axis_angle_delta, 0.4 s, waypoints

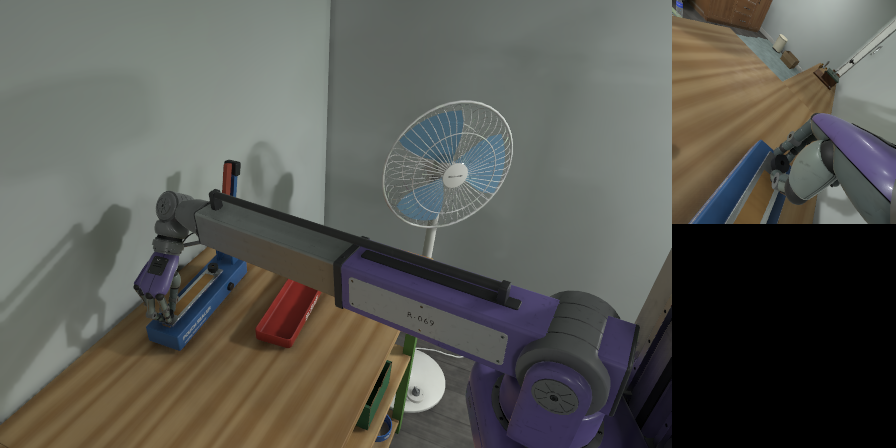R 769 -281 81, 0 0 -100, 22 98 0, 17, tips 14 31 121, 24 62 123, 6 63 122, -8 28 65, -16 31 56. Base. Camera 385 493 860, 3 -83 -56, -100 -6 4

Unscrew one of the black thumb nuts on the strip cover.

position: 0.0 0.0 0.0; rotation: 0.05 0.11 -0.99 1.0; gripper: 1.8; thumb: 0.0 -0.1 0.0; index: 0.0 0.1 0.0; middle: 0.0 0.1 0.0; ring: 0.0 -0.1 0.0; little: 0.1 0.0 0.2
